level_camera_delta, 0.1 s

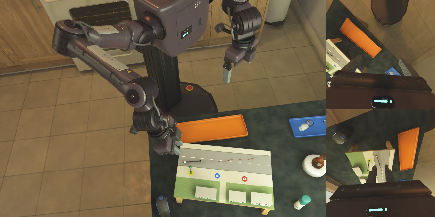R -39 811 379, 35 94 -1, 11 -3 99, 22. L 182 731 631, 0 100 0, 72 0 70, 110. Camera 1007, -9 83 55, 99 11 0

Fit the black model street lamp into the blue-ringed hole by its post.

R525510490497487493500 L500500500500500500500
